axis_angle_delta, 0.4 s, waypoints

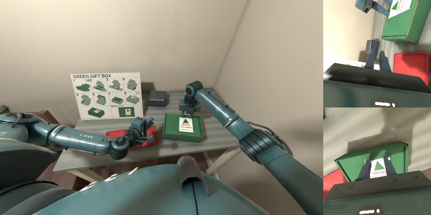R 553 -41 870, 7 1 -100, 10 -100 -1, 36. L 429 140 925, 90 -27 -35, -38 -5 -92, 14. Base. Head 12 45. Camera 109 17 1366, 69 15 -71, 21 -98 0

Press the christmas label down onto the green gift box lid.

right position: -3.1 -0.5 1.8; rotation: 0.08 -1.00 -0.04 10.8
left position: -0.1 1.2 0.2; rotation: 0.34 -0.61 0.72 0.2
base: 0.0 0.0 0.0
head: 0.1 0.0
